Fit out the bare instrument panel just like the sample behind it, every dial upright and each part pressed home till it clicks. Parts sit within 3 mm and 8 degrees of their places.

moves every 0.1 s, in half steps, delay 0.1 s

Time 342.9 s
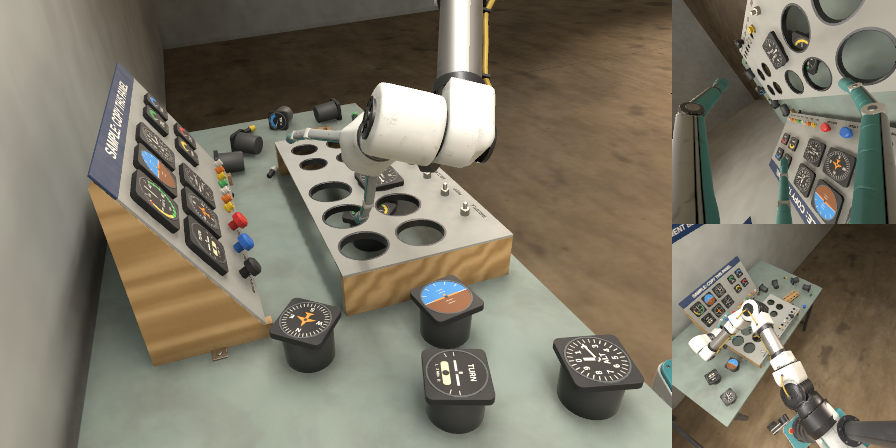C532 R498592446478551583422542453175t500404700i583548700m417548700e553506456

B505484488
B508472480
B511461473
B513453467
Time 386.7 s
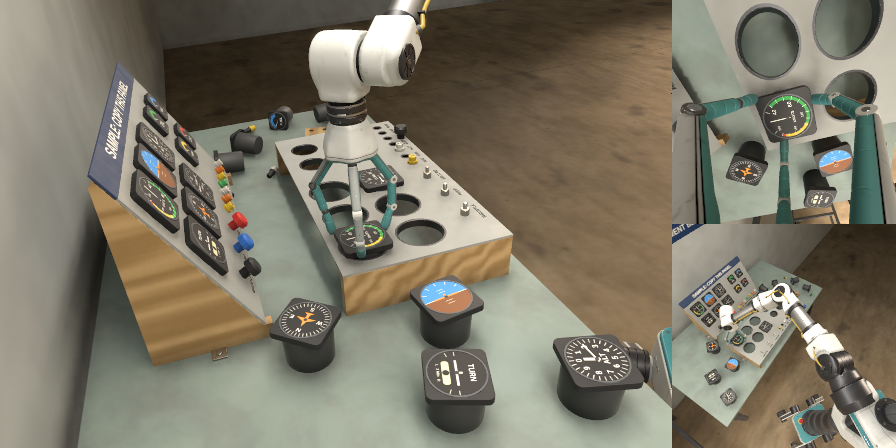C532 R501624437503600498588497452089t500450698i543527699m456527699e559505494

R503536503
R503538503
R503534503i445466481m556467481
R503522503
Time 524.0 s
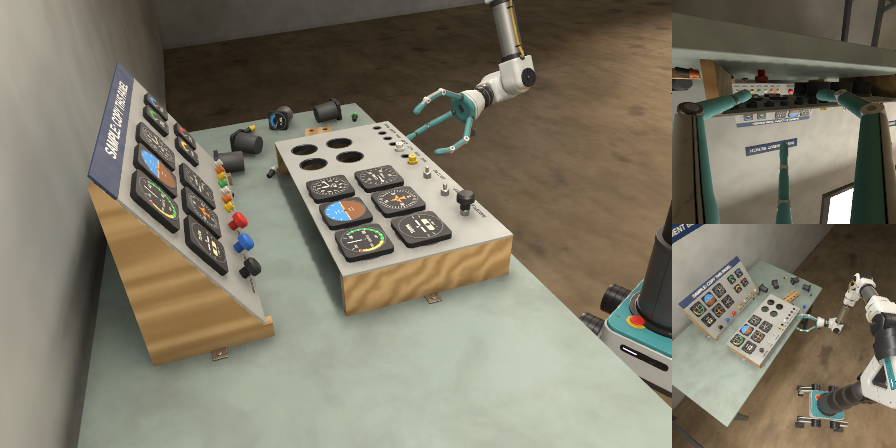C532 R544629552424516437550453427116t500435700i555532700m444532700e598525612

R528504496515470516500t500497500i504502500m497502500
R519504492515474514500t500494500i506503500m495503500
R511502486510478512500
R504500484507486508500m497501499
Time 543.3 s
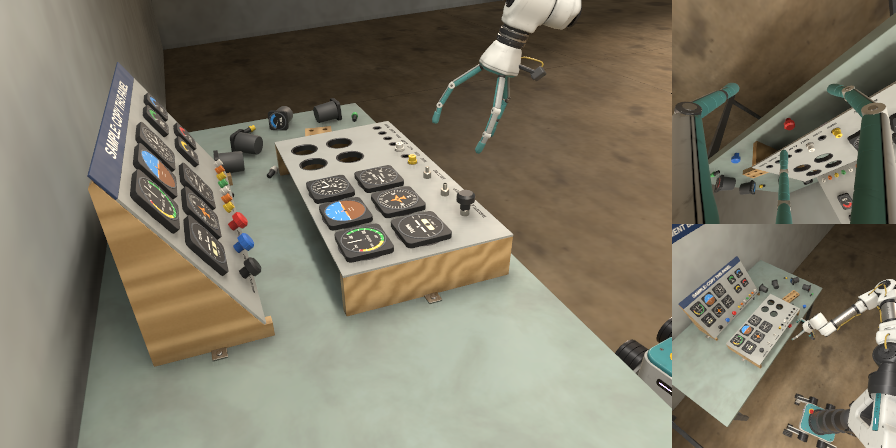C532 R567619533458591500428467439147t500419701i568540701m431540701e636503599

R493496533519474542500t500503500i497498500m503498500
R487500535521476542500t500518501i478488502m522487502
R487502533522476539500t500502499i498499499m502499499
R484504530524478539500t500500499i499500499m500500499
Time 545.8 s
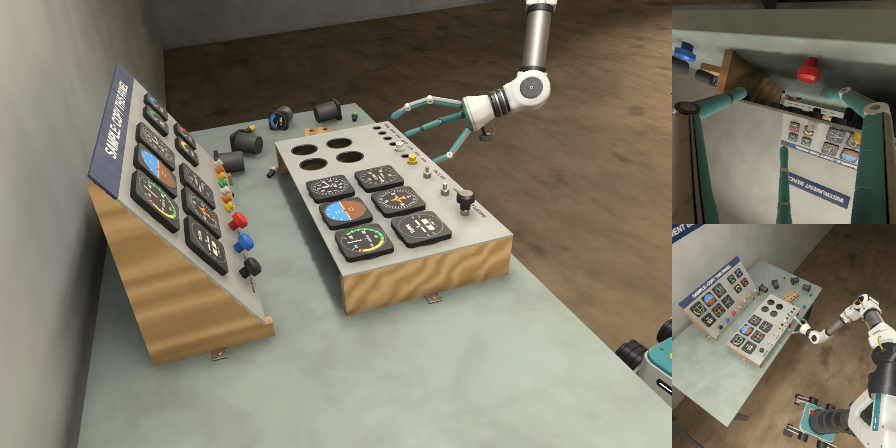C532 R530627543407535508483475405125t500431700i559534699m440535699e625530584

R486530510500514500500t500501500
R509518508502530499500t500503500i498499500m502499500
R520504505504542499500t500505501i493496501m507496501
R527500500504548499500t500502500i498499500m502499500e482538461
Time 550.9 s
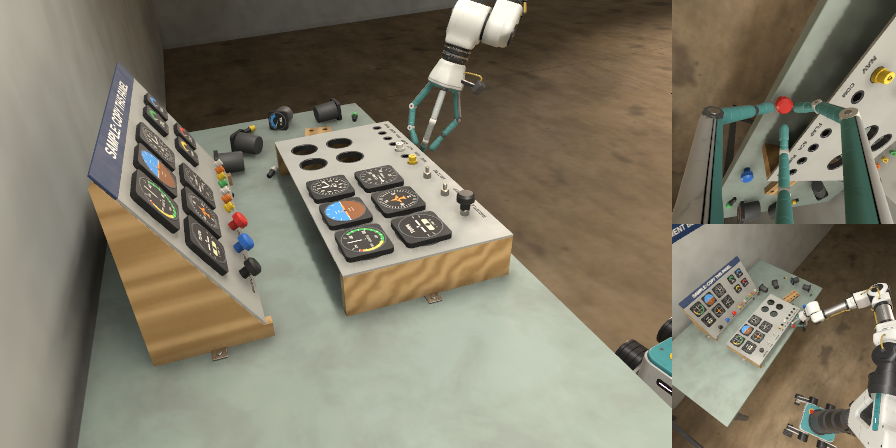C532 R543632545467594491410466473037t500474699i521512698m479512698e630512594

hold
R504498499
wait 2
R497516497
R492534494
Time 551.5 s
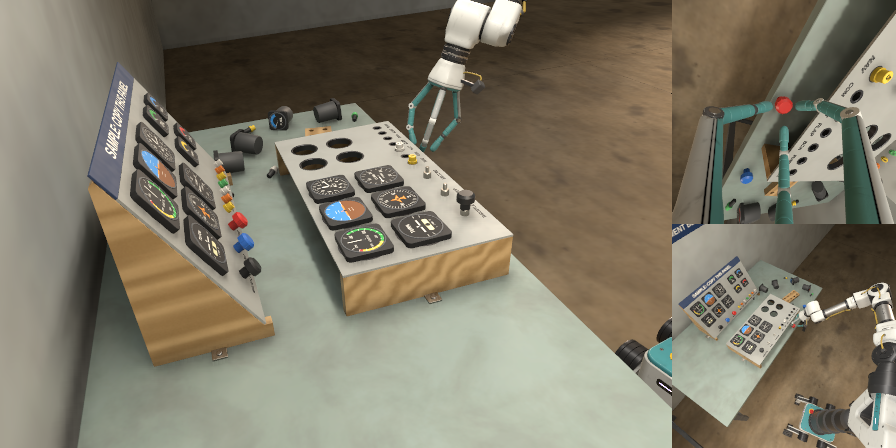C532 R543632545467594490410466473041t500473700i523513699m477514699e630512594

R488548493
R485548492t500503500i498499500m502499500
R490534495t500509500i493496500m507496500
R494520495t500512500i490494500m510494500
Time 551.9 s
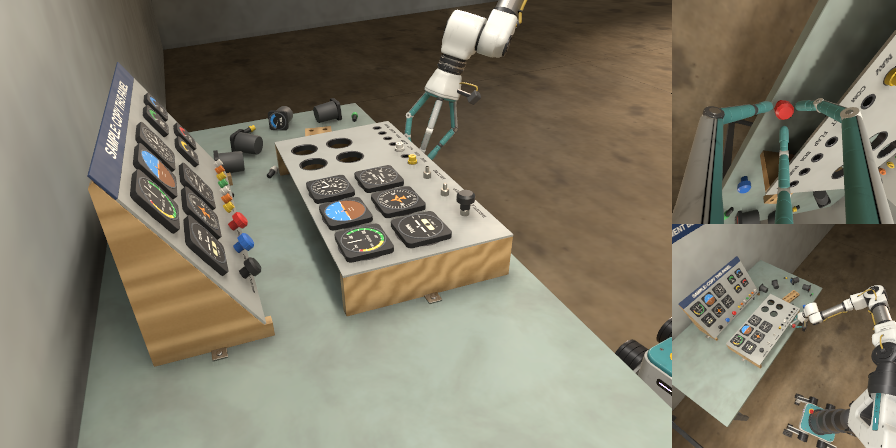C532 R540640544467594490410466473038t500475700i522513699m478513699e628518591

Rt500506500i490495500m510494500
Rt500505498i493496498m506496498
Rt500515494i480488491m519488491
Rt500524490i469481485m531482485
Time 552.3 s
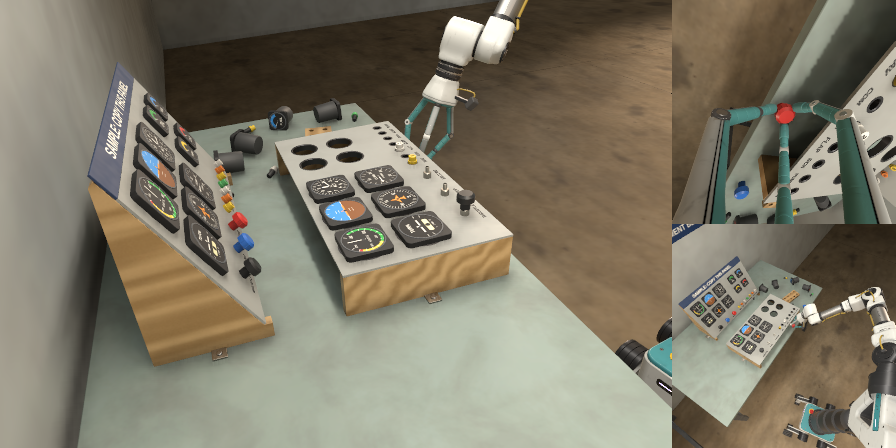C532 R539641544467594490410465473028t500482700i518511700m481511700e627519590

Rt500526489i466480483m535480483
R506496500t500525490m534480484
R510466499t500523491i468479484m532480485
R520426496t500517494i475483489m526484489
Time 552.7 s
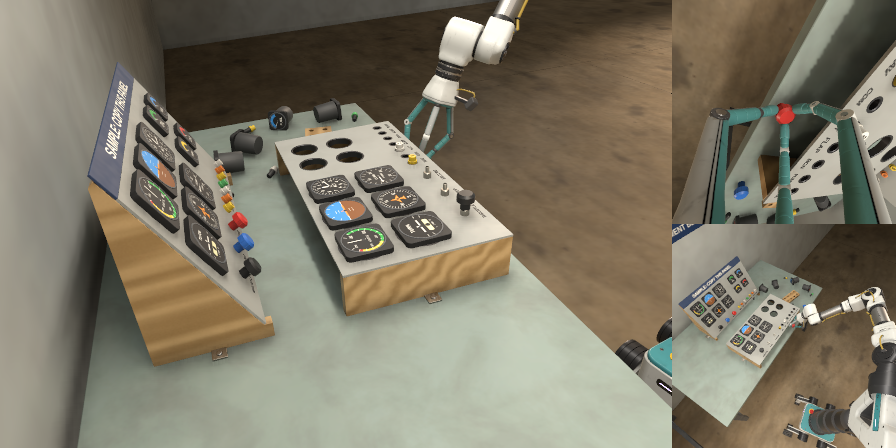C532 R539641544467594490410465473024t500484698i516511699m483511699e628518591

R533382490t500512497i482487493m519488493
R552360485499498498500t500504500i494497499m506497499
R562350476t500507499i492496498m508496498
R558368470t500494504i507505505m494504505
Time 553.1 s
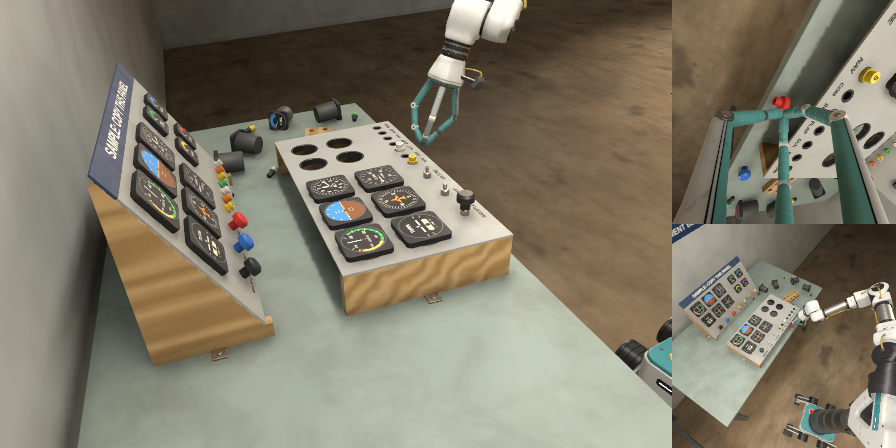C532 R544624543467594490410465473000t500494696i504502695m495502695e634505597

R539416478t500500501i497498500m503498500
R519458488t500495502i506504503m495503503
Rt500496501
hold
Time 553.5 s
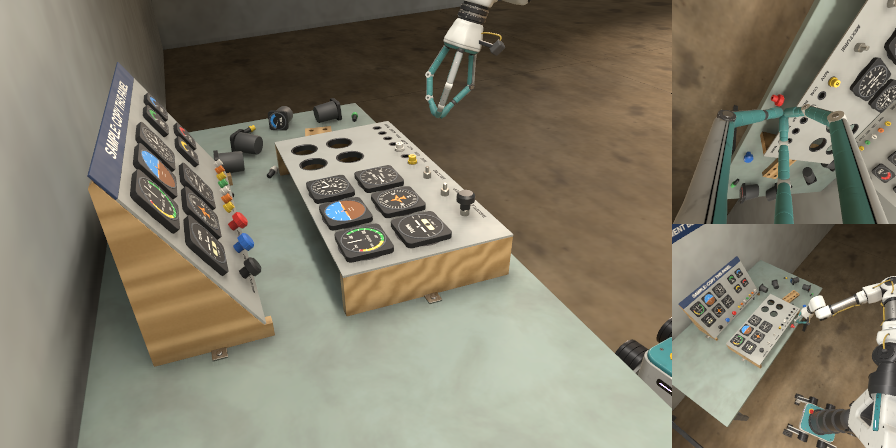C532 R550610540467594490410466473006t500490698i508504698m492504698e637499599

hold
R506512505503488516500t500499500m498501500
R509526508507478529500t500498500i502501500m497502500
R513538509507470538500
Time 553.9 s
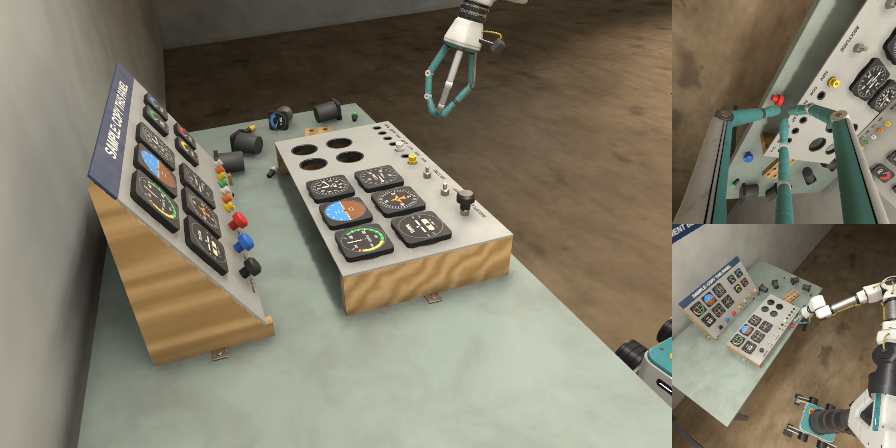C532 R550611540464593490412463470014t500486699i511507699m489506699e638498600

R516536506507466540500
R516538506507466540500t500499500i501501500
R516538506507468540500
R518540505509468537500t500499500m499500500
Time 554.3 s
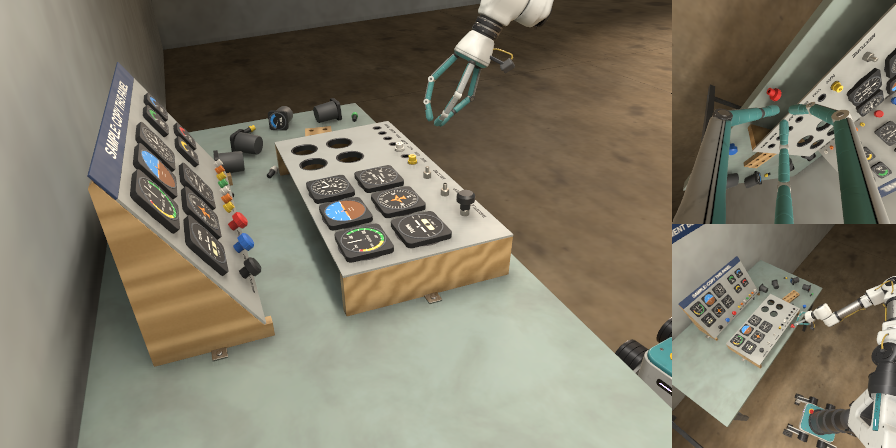C532 R550617542446583486429447454018t500485699i513508699m487508700e640498601

R519542507511468538500t500499500i501500500m499501500
R517544508514468542500
R515548508517468545500t500498500i502501500m499501500
R514548506518470547500t500499500i501501500
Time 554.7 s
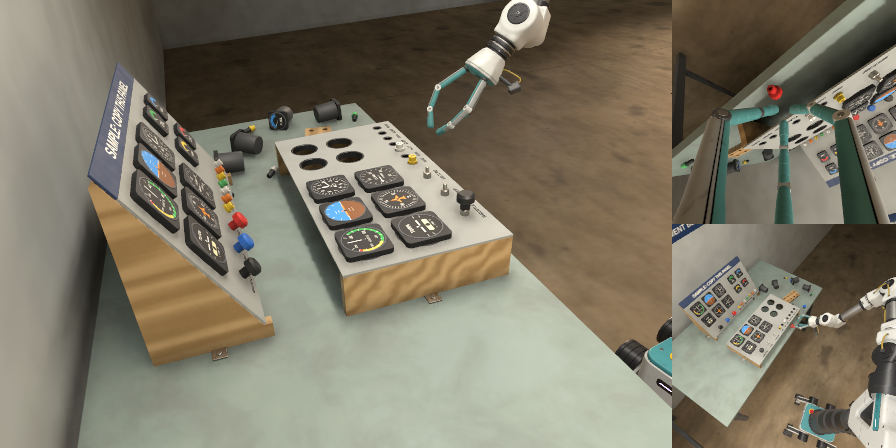C532 R551623544432571482451437440020t500483699i514508699m486509700e638503600

R514546504518472547500t500498500i501501500m498501500
R511540503517474545500t500499500m499500500
R511540503520476546500t500498500i502501500m498501500
R510546505525478551500t500499500i501500500m499500500
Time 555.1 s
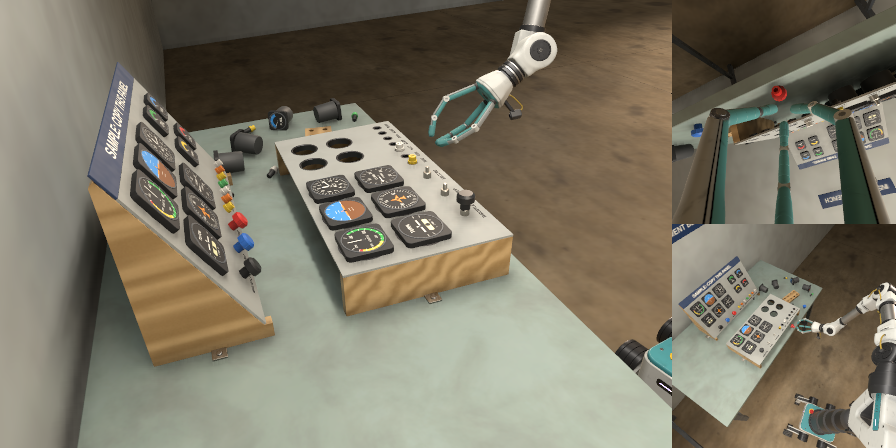C532 R551630545419554477478435428024t500481699i516509700m484509700e635514596

R510548507525482551500t500498500i502501500m498501500
R510544507524484547500t500499500i501500500m499500500
R504538505521488542500t500499500i501501500m499501500
R494534500519490536500
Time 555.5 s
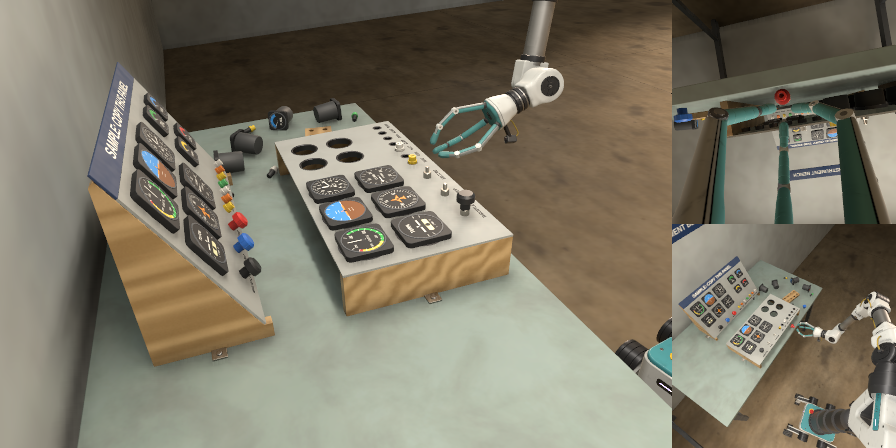C532 R552637546410533473503442418028t500479699i518510700m482510700e633529590

R489526497514494527500
R491516497509496518500
R496508499
R500502500504500505500
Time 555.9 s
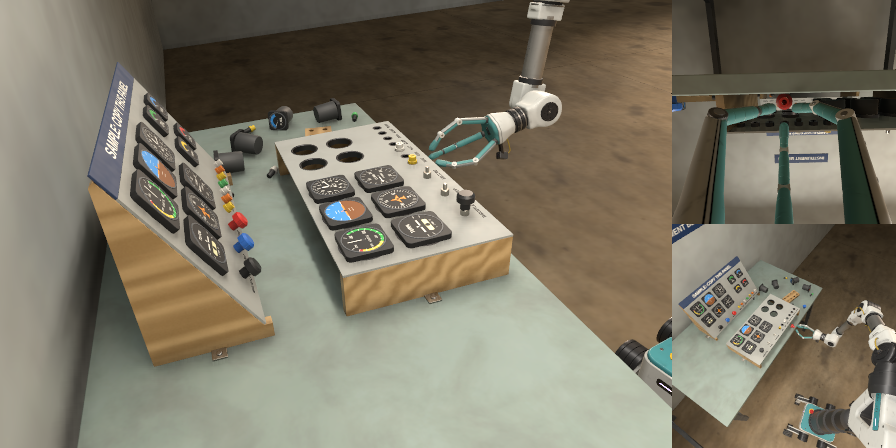C532 R550640546407522471515450415029t500479699i518511700m482510700e632538586

hold
R501498498
hold
hold
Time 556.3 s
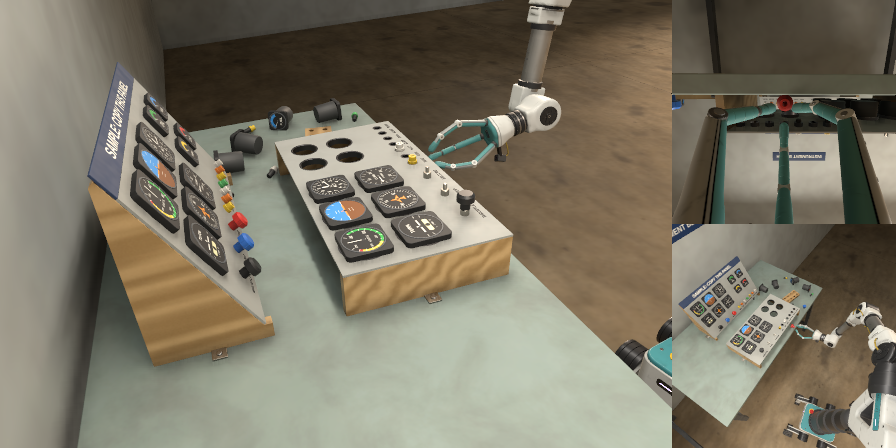C532 R550641546406521472515451414029t500479699i518511700m482511700e632539585

R499498498
R485504492
R469510488
R460512485
R461510488
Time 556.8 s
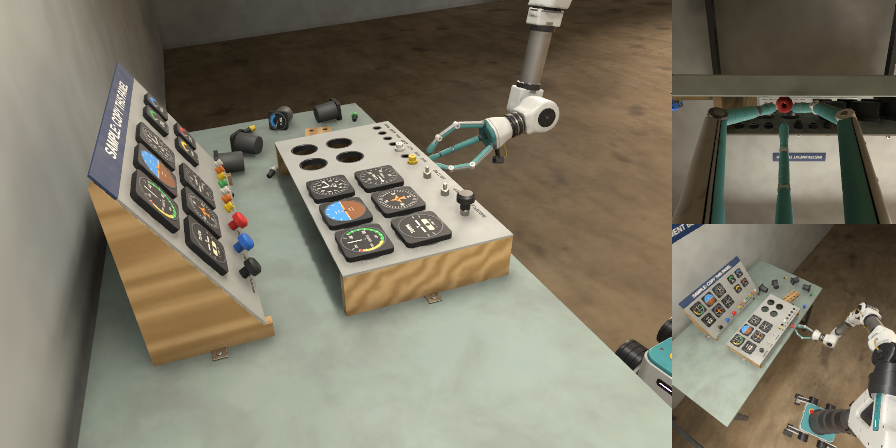C532 R546642545406520472515451414029t500479699i518511700m482511700e631541583

R474506491
hold
hold
Rt500502500i498499500m502499500
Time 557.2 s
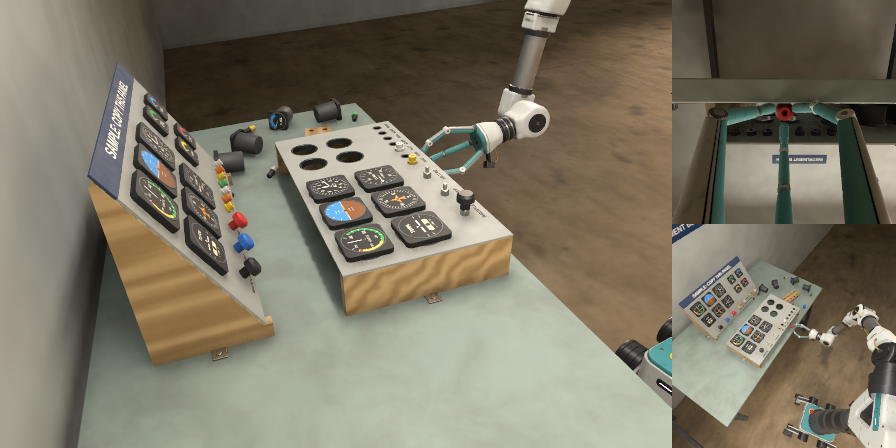C532 R542643544406520472515451414029t500479699i518511700m482511700e631543582

Rt500504499i495497498m506497498
Rt500501500i499499500m502499500
R504498499t500504499i495497498m505497498
Rt500501501i500500501m501499501
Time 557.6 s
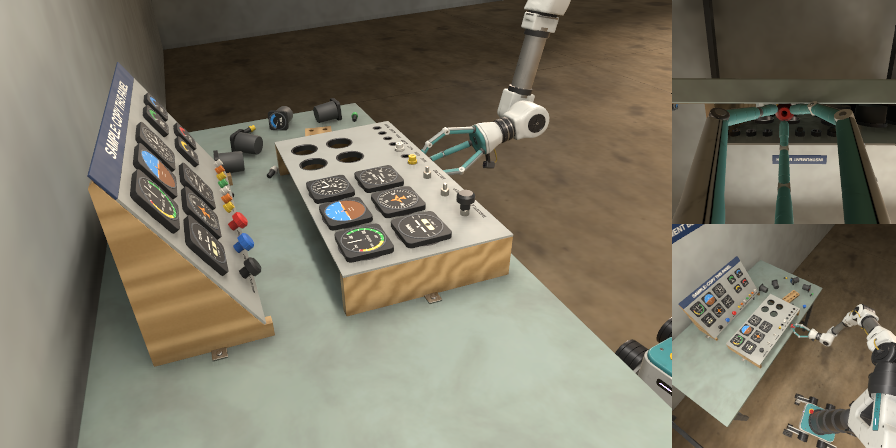C532 R542643543406521472515451414022t500482699i515509699m486509699e631543582

Rt500503501i497498501m503498501
Rt500503501
R501498498t500504499i496498499m504498499
Rt500509496i489493495m511493495
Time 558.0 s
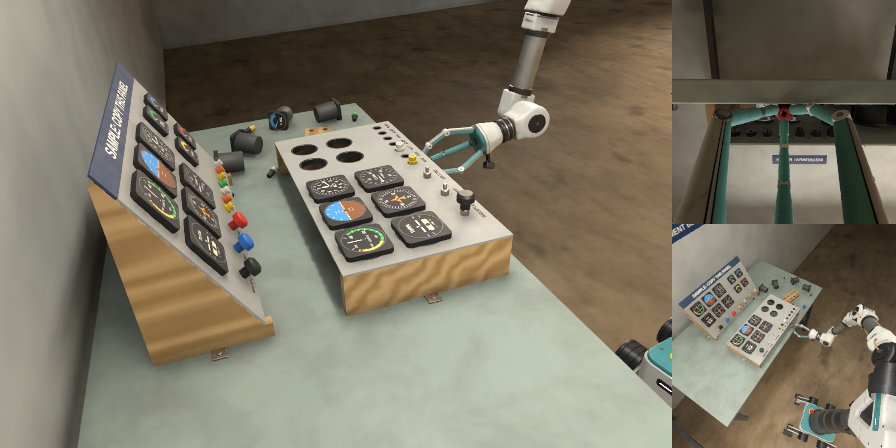C532 R542644544406521472515451414016t500485700i513508700m488507700e631543582

Rt500510496i487492495m512493495
hold
Rt500509497i487492495m513493495
Rt500510497m513492495
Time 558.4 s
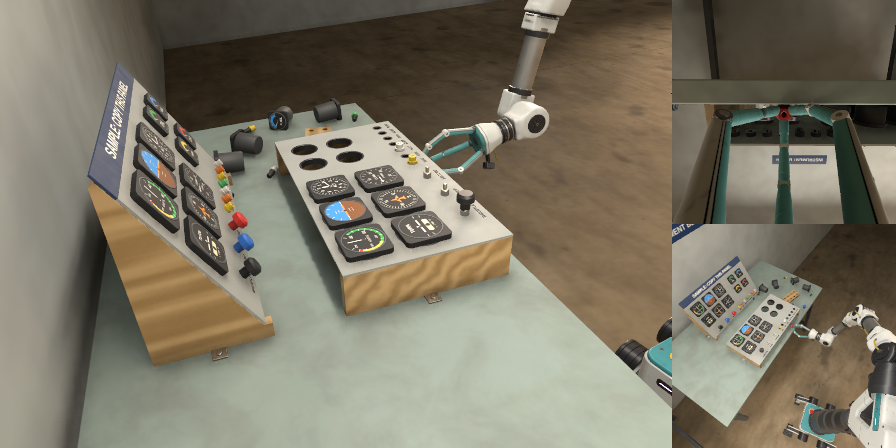C532 R542644543406521472515451414013t500487699i511507699m490506699e631543582

hold
Ri486492494
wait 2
R509478503
R515456508e498462521
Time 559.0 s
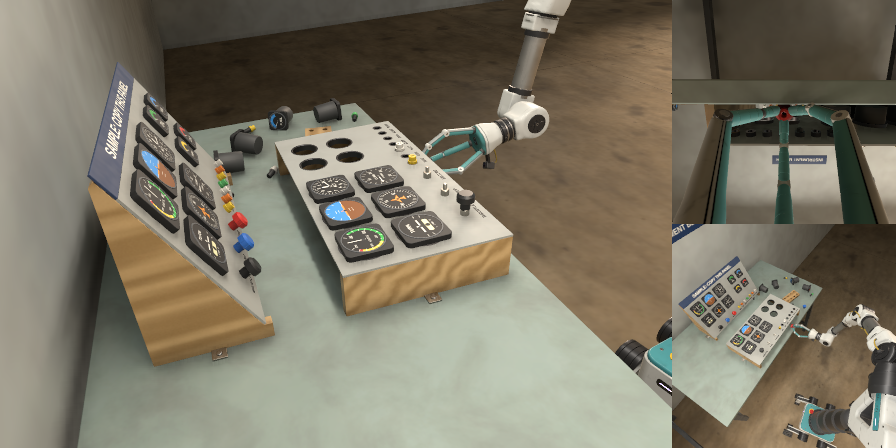C532 R542643543406521472515451414012t500487699i511507699m490506699e631542582

R515426516
R511406524
R504392528
R494390529i487491495m514493495
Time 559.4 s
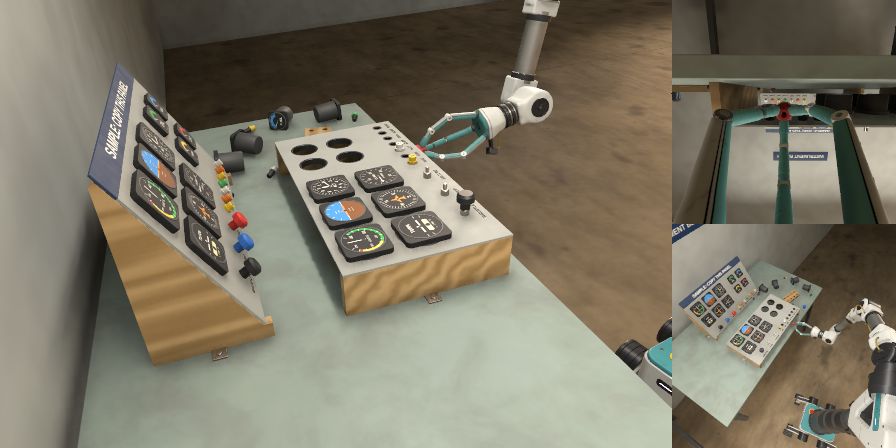C532 R544631547406521472515451414012t500487699i511507699m490506699e631530589

R471410529
R448438530
R429470529
R424492526
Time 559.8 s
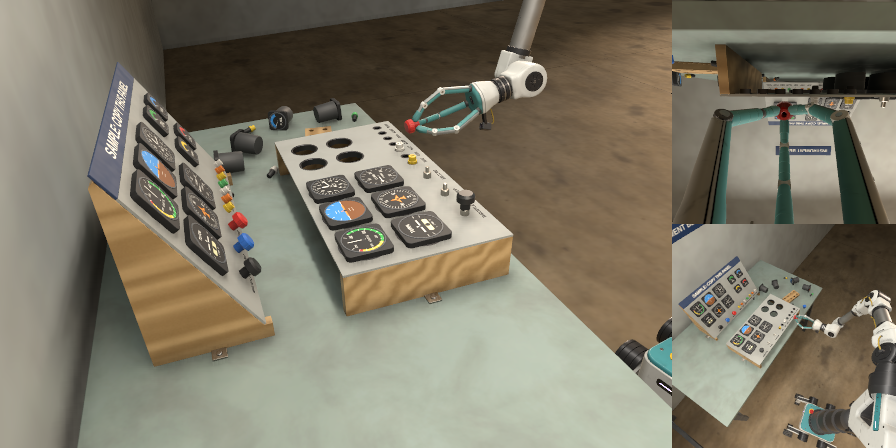C532 R537619552406521472515451414012t500487699i512506699m491506699e632521593

R443508519i485492494
R467518510
R488518503
hold
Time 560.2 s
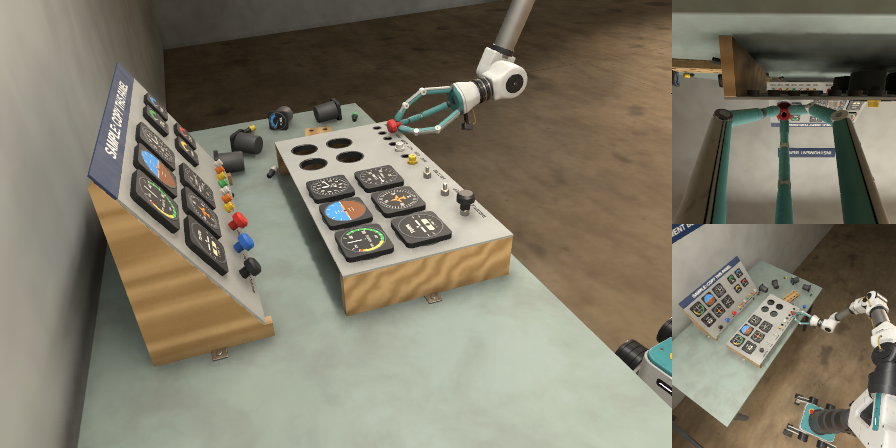C532 R529622554406521472515451414012t500487699i512507699m490506699e630524591

hold
hold
hold
Rt500505499i493496498m507496498
Rt500499500i500500501m501500500
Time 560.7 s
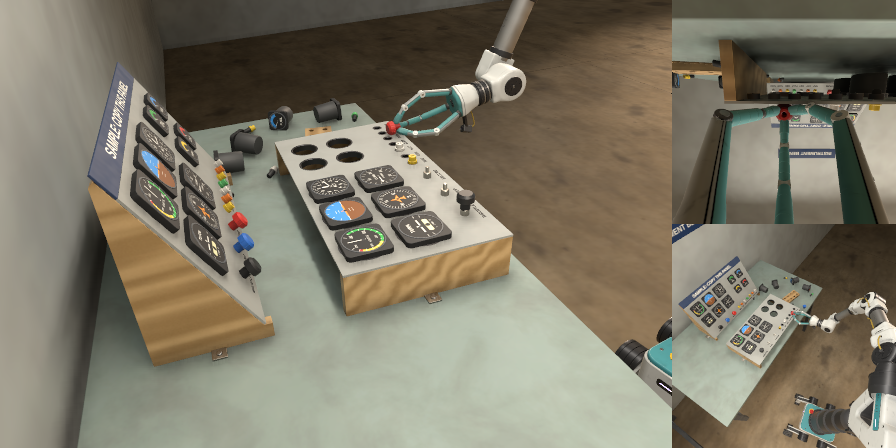C532 R529622554406520472515451414013t500487699i512507699m490506699e630525590

R502496499i501500500m499500500
Rt500499500i501500500m499501500
Rt500498500i501501499m498501500
Rt500497500i502501500m498501500
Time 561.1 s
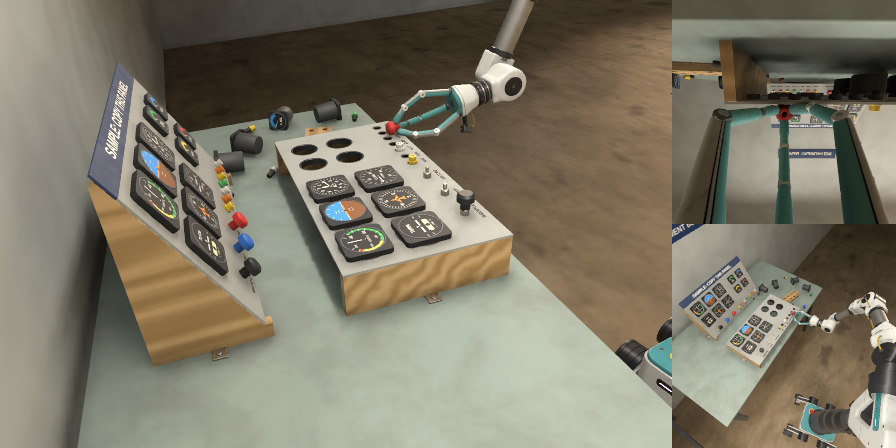C532 R529622554406521472515451414017t500485699i514508700m488508700e630525590

R504496499t500496500i503502500m497502500
Ri503502500m496502500
R504496499m496502500
hold
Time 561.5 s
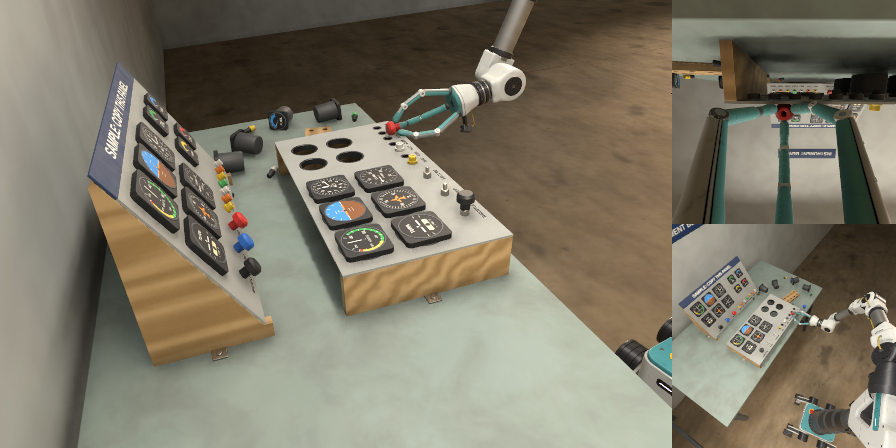C532 R529622554406521472515451414025t500481699i517510700m484510700e630525590

Rt500499501
R504496499
hold
R506496500
R520492505
R543486510
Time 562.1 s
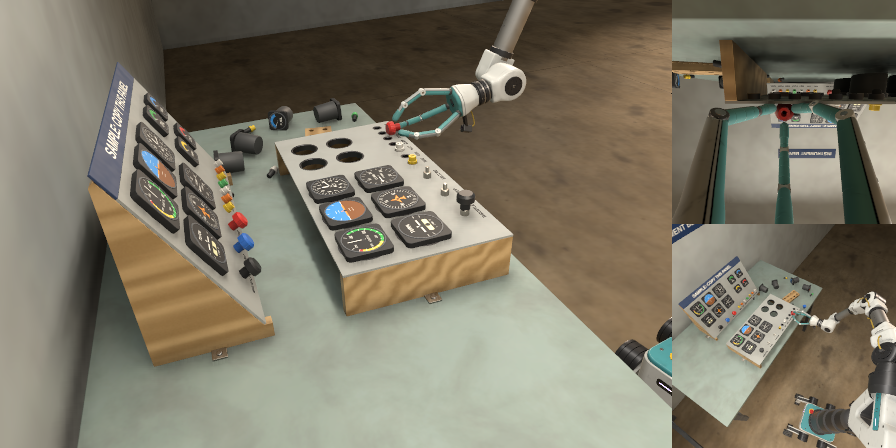C532 R529622555406521472515451414028t500480700i517510699m483511700e631524591

R551472512
R542454508
R522438504t500496500i504502500m496502500
R510430499
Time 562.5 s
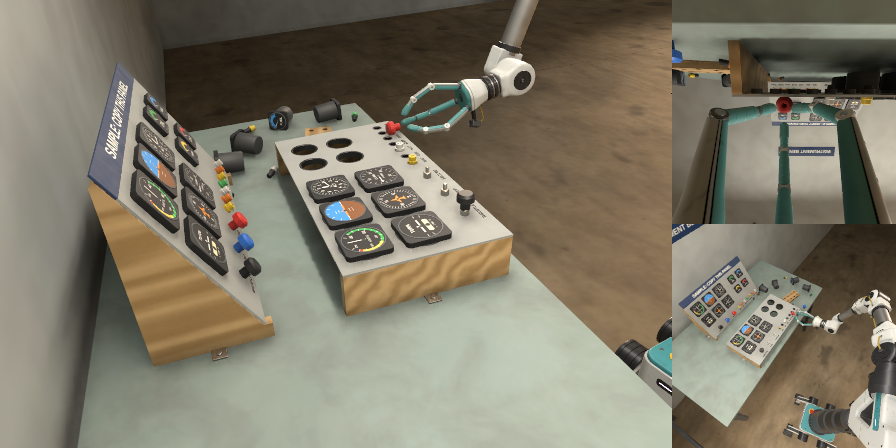C532 R536618556406521472515451414028t500479700i517510699m482511700e633518595

R505438496
R503458497
hold
hold
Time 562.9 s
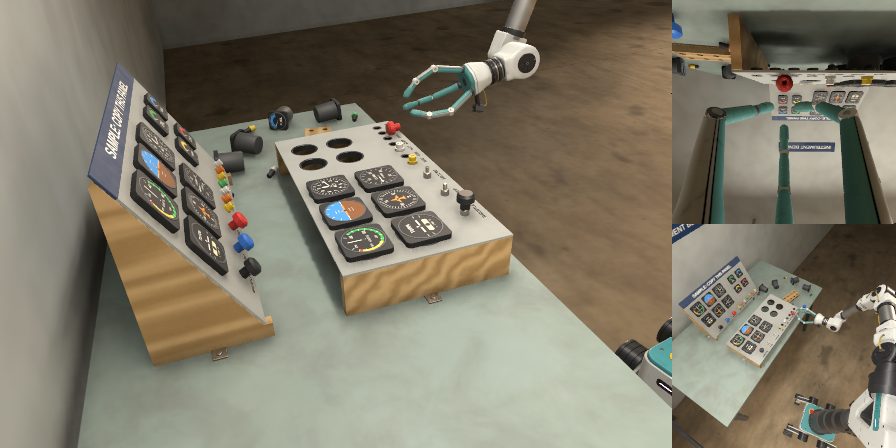C532 R536609556406521472515451414036t500476700i521512700m479513700e635512597

hold
hold
B500499500
B500495502
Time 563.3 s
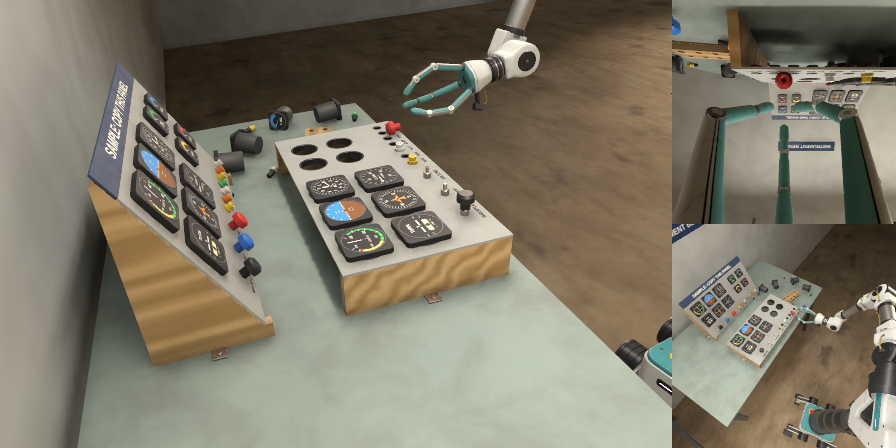C532 R536609556406521472515451414036t500476700i521512700m479513700e635512597

B500488504
B499481505
B499475506
B499470508
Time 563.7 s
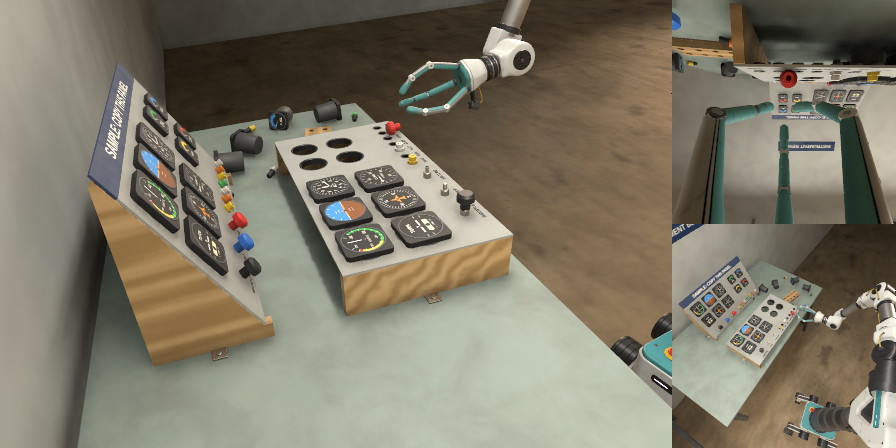C532 R532609560407521471516451414036t500476700i521512700m479513700e630512602

B500465510
B499460512
R502496499 B499456513
B499452514
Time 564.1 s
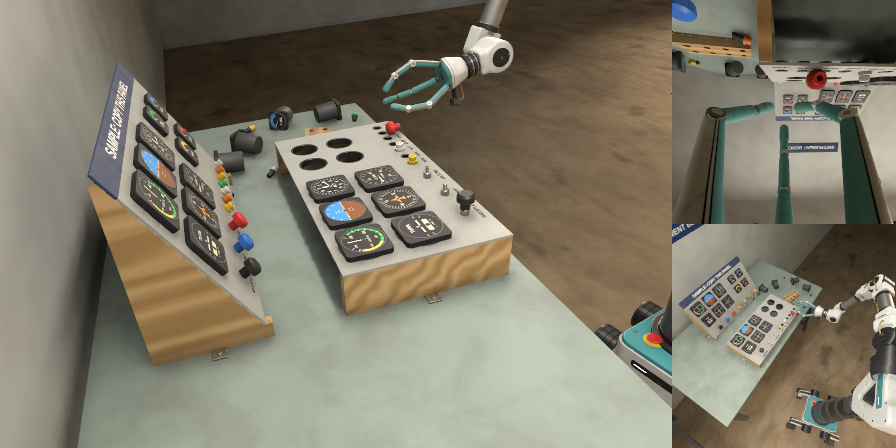C532 R522609569408521467519451415036t500476700i521512700m479513700e619512614

B499448515
B499444516
B499441517
B499439517
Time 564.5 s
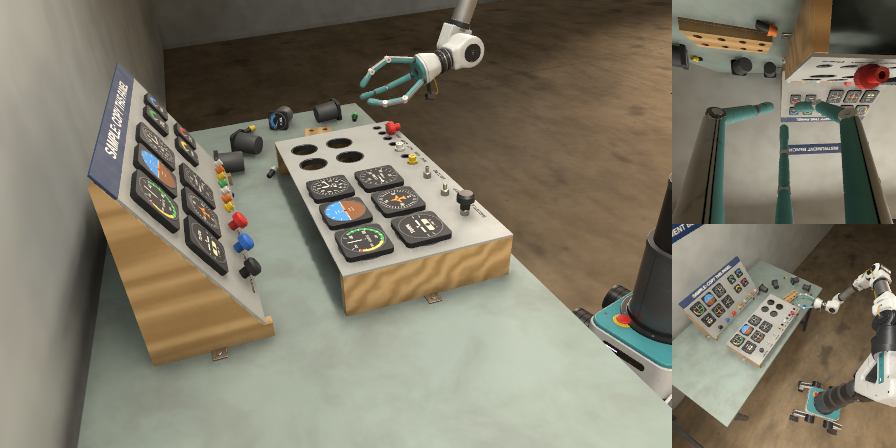C532 R507609582409521463523451416036t500476700i521512700m479513700e602512631

B499438517
B499438518
B499438518
B499438518
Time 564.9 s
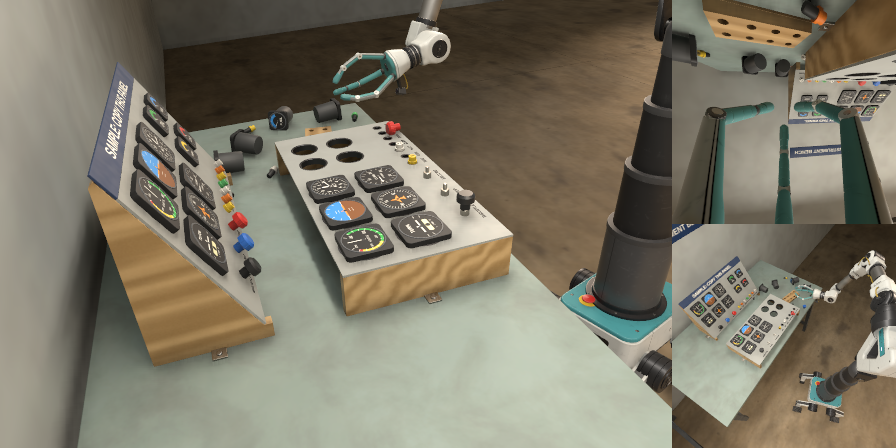C532 R490609595411521458527451417036t500476700i521512700m479513700e582512649

B499439517
B499441517
B499443516
B499446516
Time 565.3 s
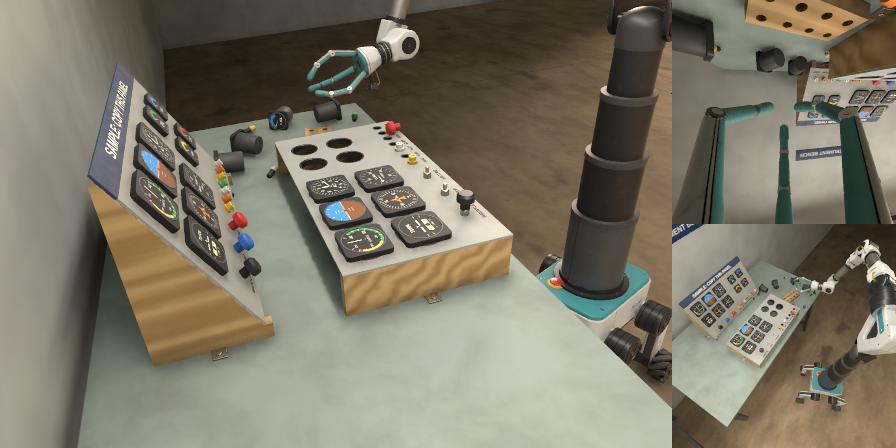C532 R472609606414521454532451419036t500476700i521512700m479513700e562512665

B499449515
B500454513
B500458512
B499463511
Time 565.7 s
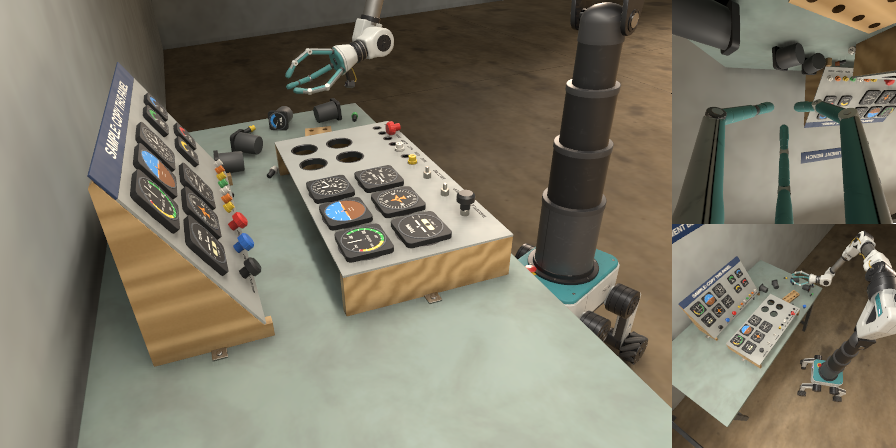C532 R458609615416521450535451420036t500476700i521512700m479513700e545512677

B499468509
B499474507
B500479506
B500485504
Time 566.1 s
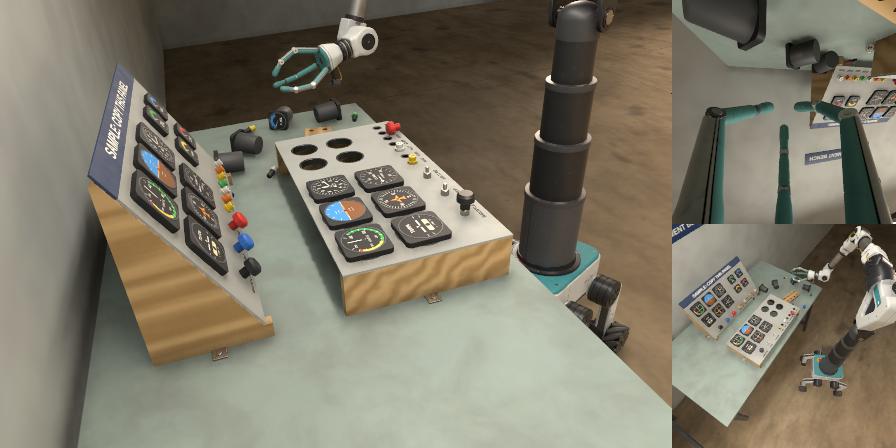C532 R450609619417521448537451421036t500476700i521512700m479513700e535511684

B500492502
hold
hold
hold
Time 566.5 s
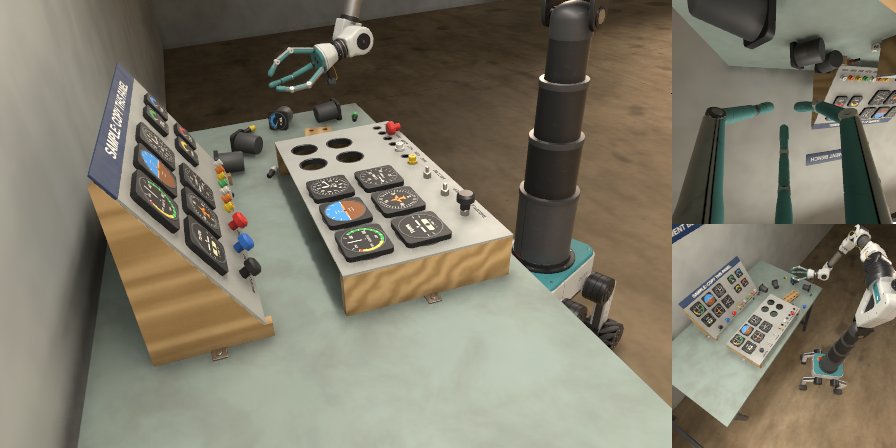C532 R449609620417521448537451421036t500476700i521512700m479513700e534511685

hold
hold
hold
R520496484517494495500
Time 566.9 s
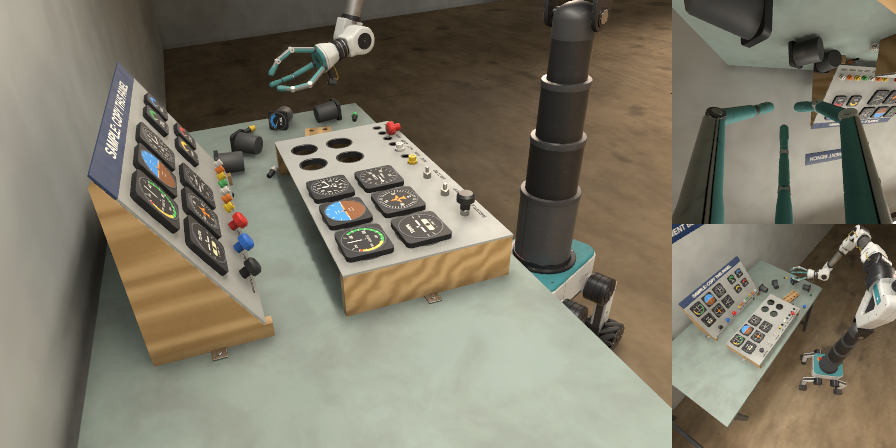C532 R449609620417521448537451421036t500476700i521512700m479513700e534512685

R539494462537486491500
R561488438554478486500
R574490426566470483500
R577488423565468481500
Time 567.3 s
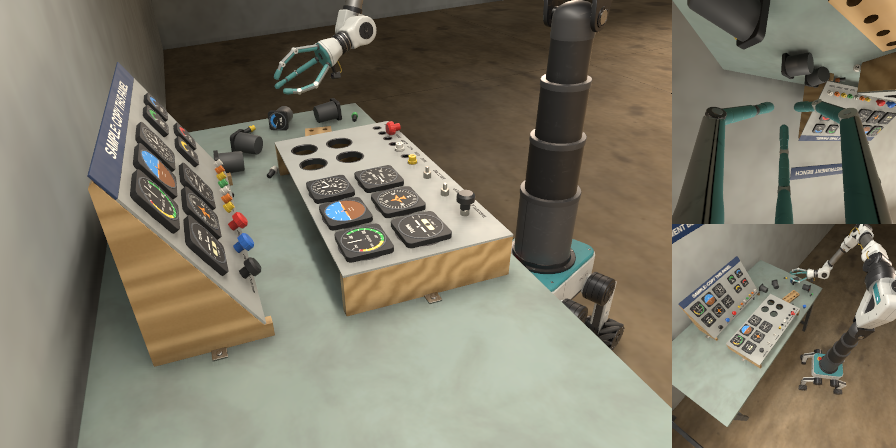C532 R456610612424539448542469415036t500476700i521512700m479513700e536504688

R576490424561466482500
R570490427556466484500
R563490431549468483500
R559490437545468485500
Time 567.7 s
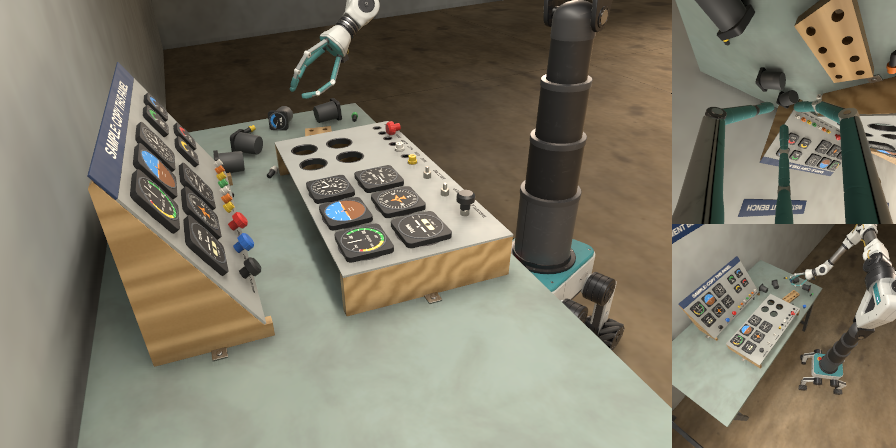C532 R468610601437562453555493417036t500476700i521512700m479513700e537498690

R553492441542470486500
R551496445540470486500
R551496445539468484500
R554498442541464482500
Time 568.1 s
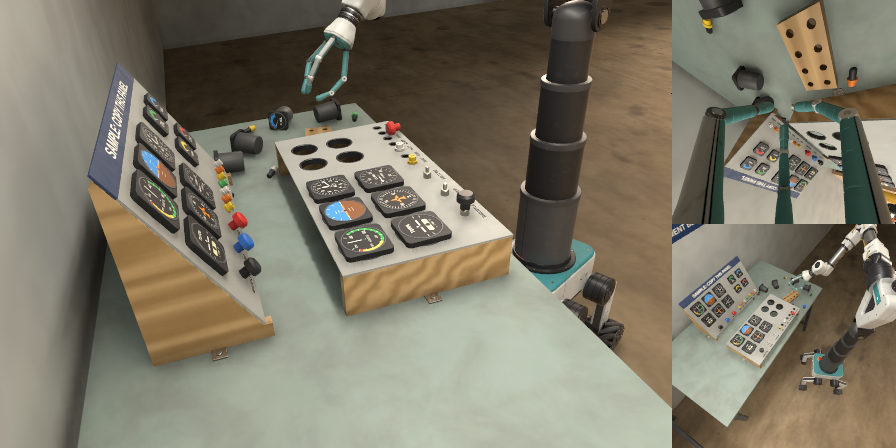C532 R477610592450577459568506427036t500476700i521512700m479513700e536498689

R561500436541458477500
R569502430545452474500
R573500429544448472500
R570500434538452472500
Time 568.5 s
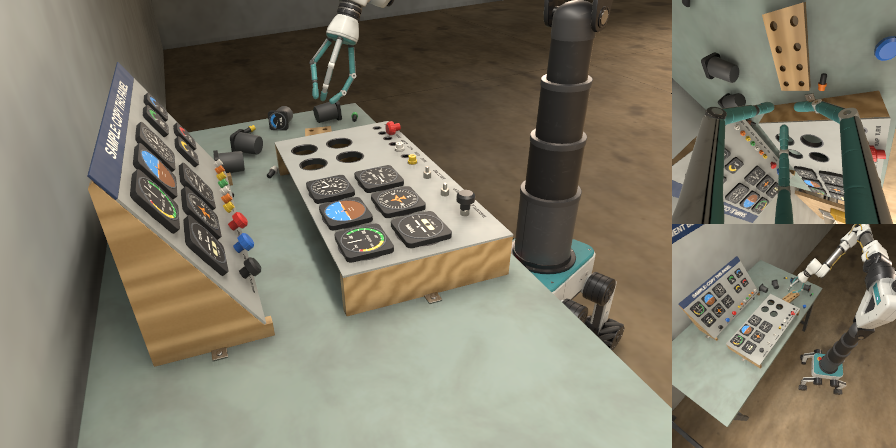C532 R487611582469590469584511448036t500476700i521512700m479513700e532507684

R563500438532454474500
R562500436529452471500
R565500429528446467500
R572500420528440460500
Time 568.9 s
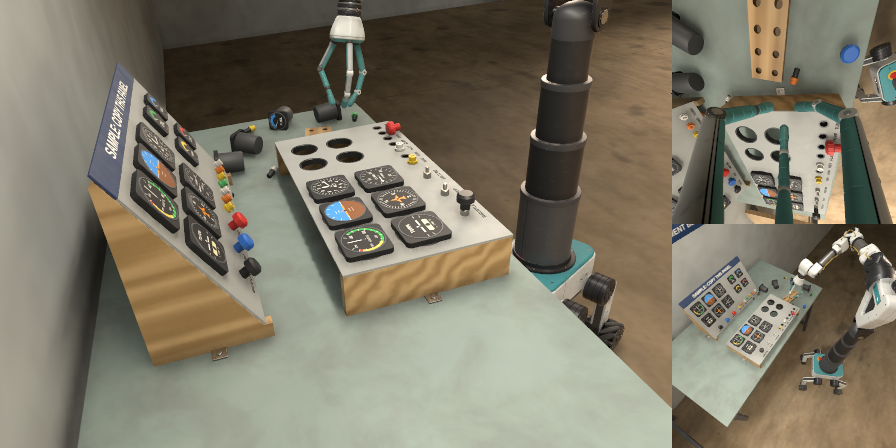C532 R498613573491598481596503474036t500476700i521512700m479513700e526519673

R578500412527436457500
R581502407526434455500
R578502410524434455500
R571500421519442459500
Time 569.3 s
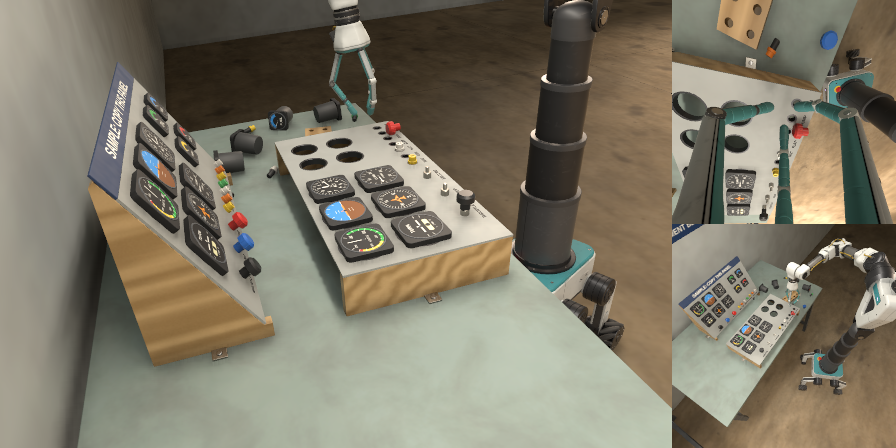C532 R512613560520598497598481508036t500476700i521512700m479513700e518532651

R557500437515454466500
R539498462508470479500
R522498481505484488500
R510498493
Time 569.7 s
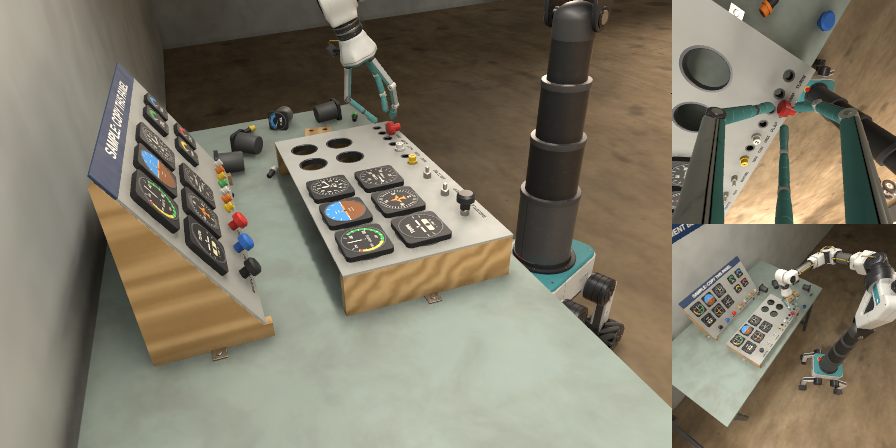C532 R520613552534594509590465526036t500476700i521512700m479513700e515537635

Re496494495
hold
hold
hold
